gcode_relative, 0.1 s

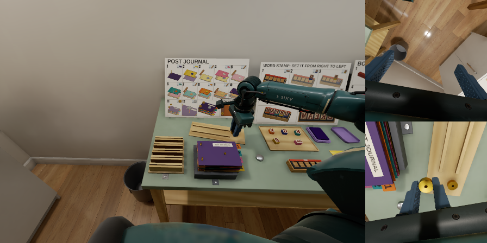R 447 -404 80, 1 0 -100, 97 -26 1, 23. L 321 329 415, 0 0 -100, 0 100 0, 110. Base. Head -22 42. Camera 107 -31 543, 69 -28 -67, -37 -93 0

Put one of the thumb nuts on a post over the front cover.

T1 G91 G1 X0.2 Y5.4 Z3.8 A0.0 B0.1 C4.5 S0.1
